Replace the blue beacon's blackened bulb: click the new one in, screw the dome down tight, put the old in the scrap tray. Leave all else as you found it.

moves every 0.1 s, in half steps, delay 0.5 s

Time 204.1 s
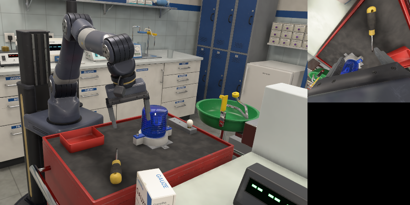C519 R488577441519597512407521471099e429514499

R536498585463482496500
R530496568468484499500
R522496550474486499500
R509498525487492498500
hold
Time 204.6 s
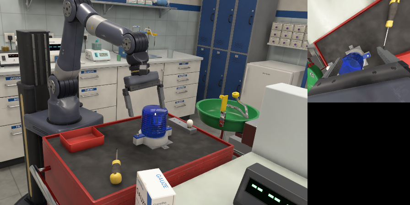C519 R500576466525595482416512447110e422499525

hold
hold
hold
hold
hold
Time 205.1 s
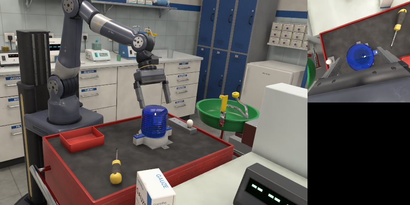C519 R506576480530588463423500436110e418496537

hold
hold
R499500498
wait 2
R497500499
hold
R497504499
R501530502
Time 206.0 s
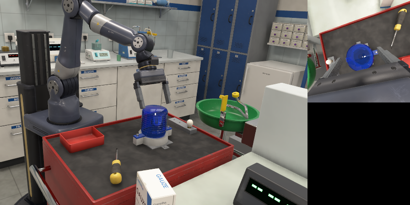C519 R506576479530588464423500436110e418496537

R501558504
R501564502
R498554501500500500483
R496530499
hold
R498500501
R498498501
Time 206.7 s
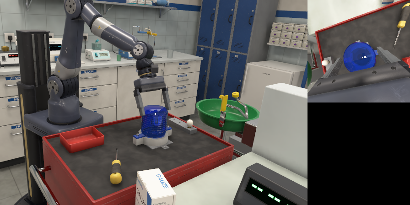C519 R507583479530588464423500436110e420497536

R498494501
R500488500500500500496
hold
hold
R497496499
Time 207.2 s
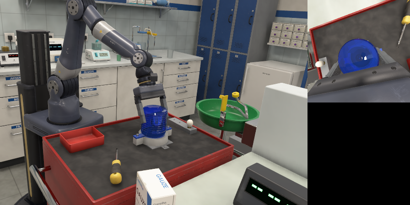C519 R506590480530588464423500436096e423498534

hold
hold
hold
R498464501
R500426500
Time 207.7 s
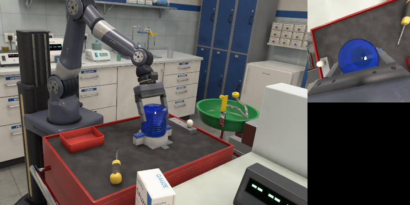C519 R507589480529588464423500436096e423498534

R499402503
R497400510501500502500
R495426540503500503500
R493462575506500504500
R489486600506500504500
R486498611506500506500
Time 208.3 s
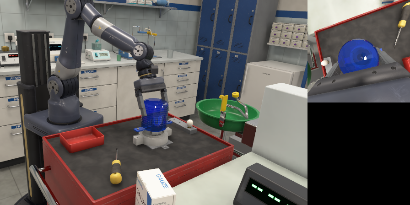C519 R507581480530588464423500436096e420496536

R484502616509500507500
R485504614509500507500
R486510609508500506500
R489520600506500506500
R489540578506500504500
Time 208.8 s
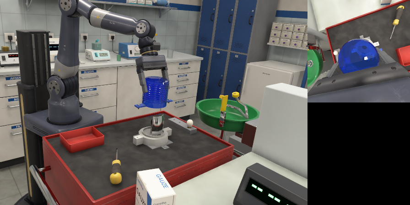C519 R505565494527590467423500437096e412494542

R492562554505500502500
R495582529
R497592510
R496582501
R496564499
